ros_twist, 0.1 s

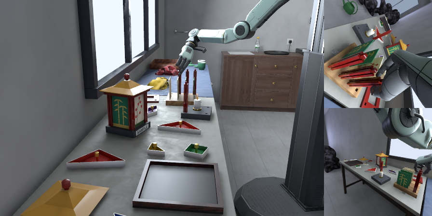R 578 -373 173, 43 -11 -90, 25 97 0, 16, tips 19 32 149, 20 81 150, 8 53 89, -13 48 80. Base. Camera 943 1405 515, -13 -94 -30, -99 14 0

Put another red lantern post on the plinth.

twist: {linear: {x: 0.000, y: 0.000, z: 0.000}, angular: {x: 0.00, y: 0.00, z: 0.00}}
gripper: {position: 0.009}
thumb: {thumb_x: 0.000, thumb_y: 0.000, thumb_z: 0.000}
index: {index_x: 0.001, index_y: -0.020, index_z: 0.001}
middle: {middle_x: 0.000, middle_y: 0.000, middle_z: 0.000}
ring: {ring_x: 0.000, ring_y: 0.000, ring_z: 0.000}
cmd_vel: {linear: {x: 0.000, y: 0.000}, angular: {z: 0.00}}
